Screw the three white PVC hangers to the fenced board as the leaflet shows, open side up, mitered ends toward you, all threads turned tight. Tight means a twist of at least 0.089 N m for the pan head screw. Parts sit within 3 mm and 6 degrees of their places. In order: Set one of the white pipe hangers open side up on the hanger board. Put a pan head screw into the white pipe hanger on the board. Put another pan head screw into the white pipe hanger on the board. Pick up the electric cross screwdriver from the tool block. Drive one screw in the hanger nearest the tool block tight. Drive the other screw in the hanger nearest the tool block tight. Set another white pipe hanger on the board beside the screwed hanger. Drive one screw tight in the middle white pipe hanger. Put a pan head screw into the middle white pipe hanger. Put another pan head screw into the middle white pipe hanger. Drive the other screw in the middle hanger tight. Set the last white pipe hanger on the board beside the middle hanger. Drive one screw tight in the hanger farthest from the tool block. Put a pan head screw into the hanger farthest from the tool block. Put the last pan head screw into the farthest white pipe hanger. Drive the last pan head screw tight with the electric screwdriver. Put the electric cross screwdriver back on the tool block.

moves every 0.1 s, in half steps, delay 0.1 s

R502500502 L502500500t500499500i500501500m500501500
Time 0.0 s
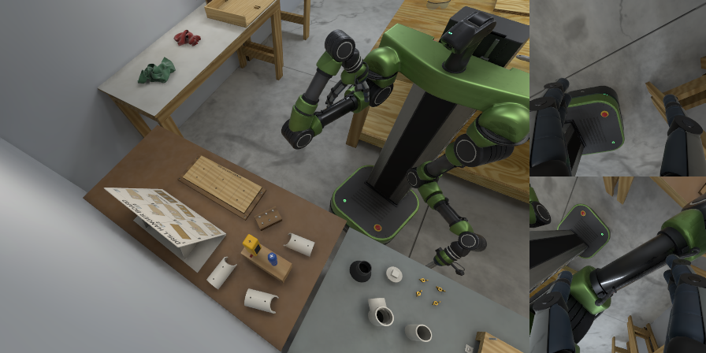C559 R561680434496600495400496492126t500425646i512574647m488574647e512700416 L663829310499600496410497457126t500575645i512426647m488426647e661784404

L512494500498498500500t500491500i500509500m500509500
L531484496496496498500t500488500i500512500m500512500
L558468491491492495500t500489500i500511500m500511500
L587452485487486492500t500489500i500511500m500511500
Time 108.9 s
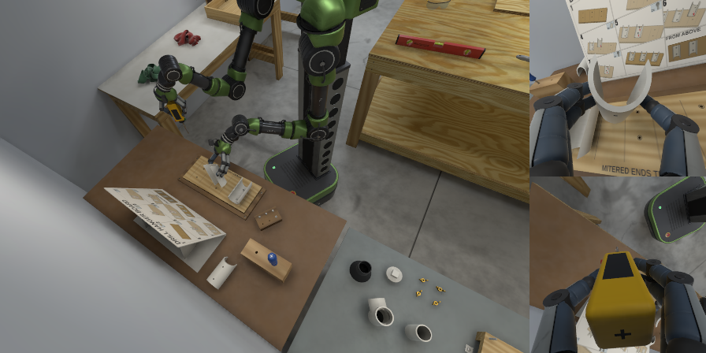C559 R377704463501600501599499510035t500475644i512527646m488527646e439709505 L420733397469539413420538546054t500535645i512464646m488464647e536725443

L502518533551462541500
L503522527546468536500
L503526523537474529500
L504532515524484519500
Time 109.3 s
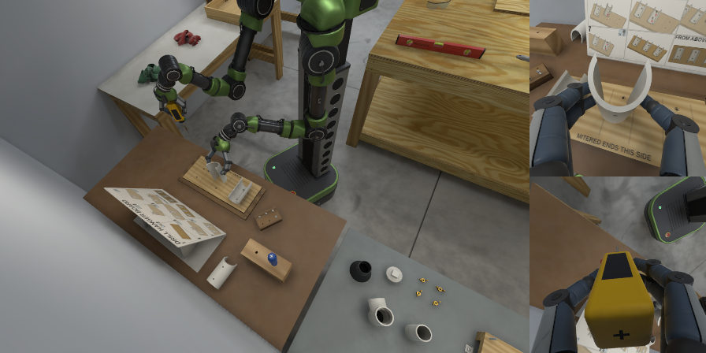C559 R377704463501600501599499510035t500475644i512527646m488527646e439709505 L420736401475554419408512537054t500535645i512464646m488464647e534725443

L503532508
L503530504
L502524502
hold
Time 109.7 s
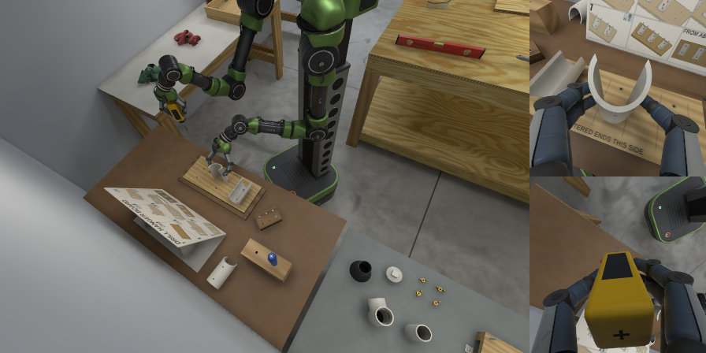C559 R377704463501600501599499510035t500475644i512527646m488527646e439709505 L420741403476560424405501531054t500535645i512464646m488464647e535725443

hold
hold
L502500500
hold
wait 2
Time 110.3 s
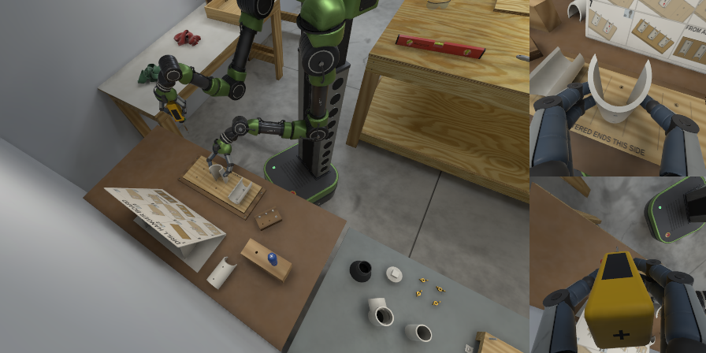C559 R377704463501600501599499510035t500475644i512527646m488527646e439709505 L420743403476560424405501531054t500535645i512464646m488464647e536725443

Lt500491499i500508499m500508498
Lt500497500i500503500m500503500
Lt500501500i500499500m500499500
Lt500502500i500498500m500498500
Lt500503500i500497500m500497500
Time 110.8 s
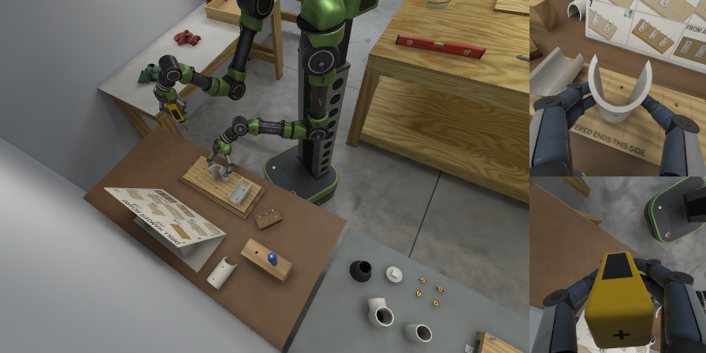C559 R377704463501600501599499510035t500475644i512527646m488527646e439709505 L420743403476560424405501531057t500537645i512463647m488463647e536725443

Lt500504500i500496500m500496500
Lt500507500i500493500m500494500
Li500495500
hold
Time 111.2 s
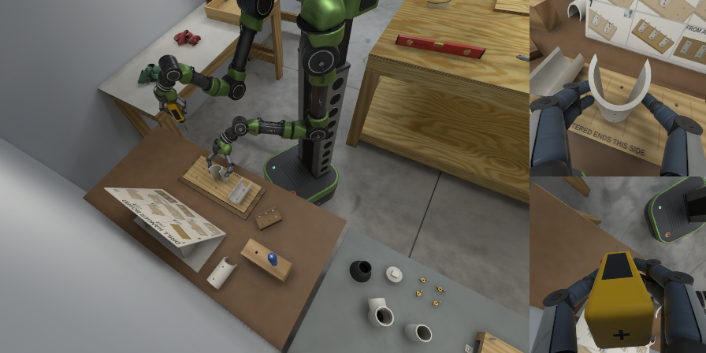C559 R377704463501600501599499510035t500475644i512527646m488527646e439709505 L420743403476560424405501531067t500542645i512458647m488458647e536725443

hold
L502498500502500500500
L502498500510500497500
L502496498523500495500
L502494496540500489500
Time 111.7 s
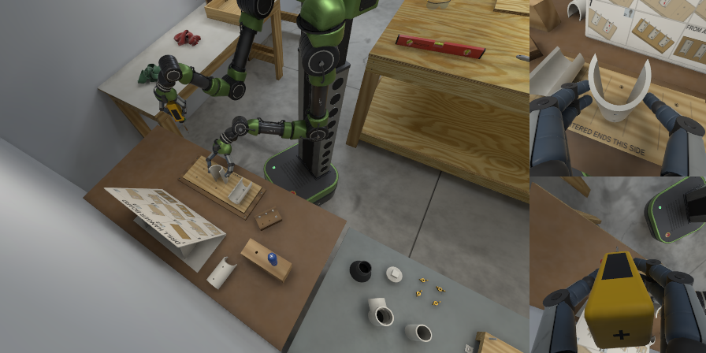C559 R377704463501600501599499510035t500475644i512527646m488527646e439709505 L420743403476561424405501531071t500545645i512456647m488456647e536725443

L502494496554500485500
L502492496565502480500
L501492496571502479500
L499492494573502479500
